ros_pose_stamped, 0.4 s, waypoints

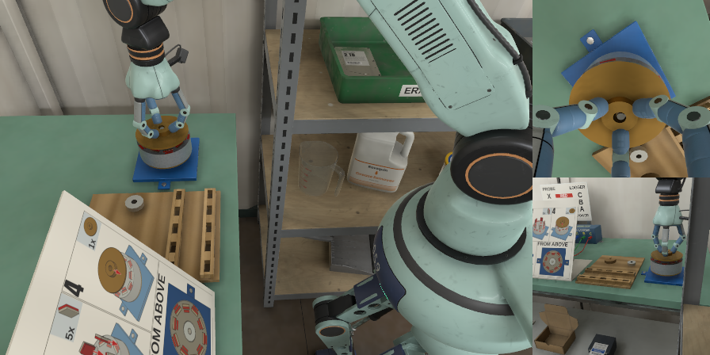R 480 -261 87, 0 1 -100, -45 89 1, 28, tips 0 -23 145, 18 11 144, -19 10 144. Base. Camera 336 367 584, -8 -69 -72, -100 8 4
pose: {position: {x: 0.4796, y: -0.2611, z: 0.0866}, orientation: {x: 0.233, y: -0.972, z: -0.004, w: 0.000}}
gripper: {position: 0.0275}
thumb: {thumb_x: 0.0000, thumb_y: -0.0229, thumb_z: 0.1447}
index: {index_x: 0.0181, index_y: 0.0108, index_z: 0.1441}
middle: {middle_x: -0.0187, middle_y: 0.0101, middle_z: 0.1443}
base: {forward: 0.0000, left: 0.0000, turn_left: 0.000}

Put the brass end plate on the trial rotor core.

pose: {position: {x: 0.4794, y: -0.2609, z: 0.0784}, orientation: {x: 0.233, y: -0.972, z: -0.003, w: 0.000}}
gripper: {position: 0.0130}
thumb: {thumb_x: 0.0000, thumb_y: -0.0007, thumb_z: 0.1336}
index: {index_x: -0.0065, index_y: -0.0052, index_z: 0.1280}
middle: {middle_x: 0.0050, middle_y: -0.0062, middle_z: 0.1289}
base: {forward: -0.0002, left: -0.0001, turn_left: 0.000}
